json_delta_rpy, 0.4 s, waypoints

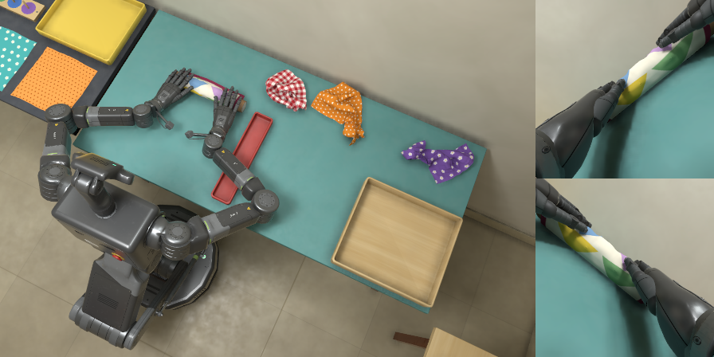R 612 -93 -6, 51 9 -86, 84 15 52, 30, tips 56 104 75, 27 143 97, 4 154 102, -17 145 98, -40 122 85. L 614 107 -14, 51 -9 -85, -84 15 -52, 30, tips 56 -104 74, 26 -146 95, 4 -153 102, -18 -145 97, -40 -123 85. Base. Camera -1 -554 1626, 26 11 -96, 42 -91 1

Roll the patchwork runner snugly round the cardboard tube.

{"right": {"position": {"x": 3.5, "y": 0.4, "z": -1.2}, "rotation": {"roll": 0.0, "pitch": 0.0, "yaw": 0.5}, "thumb": {"thumb_x": 0.1, "thumb_y": 0.3, "thumb_z": 0.3}, "index": {"index_x": 0.1, "index_y": -0.1, "index_z": 0.1}, "middle": {"middle_x": 0.1, "middle_y": -0.7, "middle_z": 0.4}, "ring": {"ring_x": -0.1, "ring_y": -0.8, "ring_z": 0.6}, "little": {"little_x": 0.1, "little_y": -0.1, "little_z": 0.4}}, "left": {"position": {"x": 2.8, "y": -0.6, "z": -2.5}, "rotation": {"roll": -0.1, "pitch": 0.5, "yaw": 0.6}, "grip": 0.31, "thumb": {"thumb_x": 0.0, "thumb_y": 0.1, "thumb_z": 0.1}, "index": {"index_x": 0.1, "index_y": 1.9, "index_z": 2.4}, "middle": {"middle_x": -0.1, "middle_y": -0.1, "middle_z": -0.1}, "ring": {"ring_x": 0.2, "ring_y": 1.2, "ring_z": 0.8}, "little": {"little_x": 0.1, "little_y": 2.6, "little_z": 3.5}}, "base": {"forward": 0.1, "left": 0.0, "turn_left": 0.0}}
